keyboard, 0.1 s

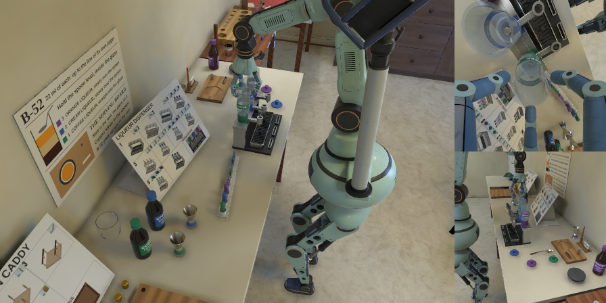R 67 824 1240, 0 100 -1, 22 -1 -98, 62, tips 0 -39 146, 34 20 146, -33 20 147. Base. Camera 1094, 0 68 73, 100 0 0

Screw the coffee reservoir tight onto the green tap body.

> f2 q11
